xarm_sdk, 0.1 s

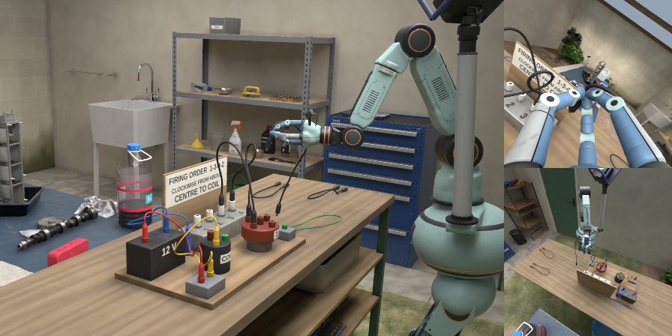R 519 258 1187, 95 31 -1, 32 -95 6, 0, tips 0 -14 147, 4 1 148, -5 1 149. Base. Camera -277 1820 1491, 48 -85 -24, -87 -50 3
arm.set_servo_cartesian([519.5, 257.5, 1186.5, 102.4, -86.4, 96.0])
arm.set_gripper_position(0)
arm.move_thumb(0.0, -13.6, 147.5)
arm.move_index(4.5, 1.3, 148.4)
arm.move_middle(-5.1, 0.8, 148.8)
base.move(0.0, 0.0, 0.0)

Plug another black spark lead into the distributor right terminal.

arm.set_servo_cartesian([520.7, 265.7, 1134.5, 147.7, -83.6, 59.8])
arm.set_gripper_position(359)
arm.move_thumb(0.0, 23.4, 118.5)
arm.move_index(-39.4, -22.5, 96.5)
arm.move_middle(38.9, -23.0, 95.9)
base.move(-0.1, -0.1, 0.0)
